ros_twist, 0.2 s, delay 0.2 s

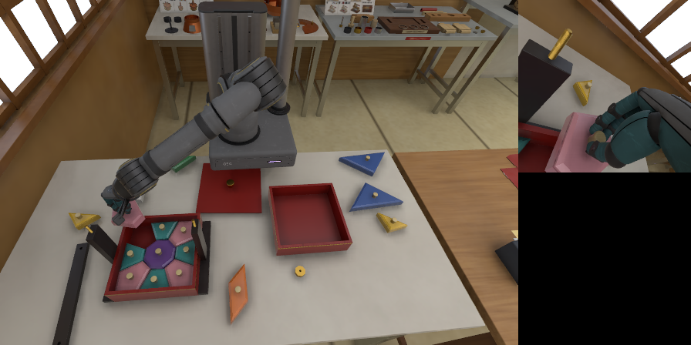R 351 -321 150, -1 -3 -100, -50 -87 3, 7, tips 13 27 104, 20 46 105, 5 47 105. Base. Camera 747 -20 754, -63 9 -77, 10 99 4

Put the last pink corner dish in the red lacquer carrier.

twist: {linear: {x: 0.006, y: 0.008, z: -0.012}, angular: {x: 0.00, y: 0.01, z: -0.07}}
gripper: {position: 0.000}
thumb: {thumb_x: 0.000, thumb_y: 0.000, thumb_z: 0.000}
index: {index_x: 0.000, index_y: 0.000, index_z: 0.000}
middle: {middle_x: 0.000, middle_y: 0.000, middle_z: 0.000}
cmd_vel: {linear: {x: 0.000, y: 0.000}, angular: {z: 0.00}}
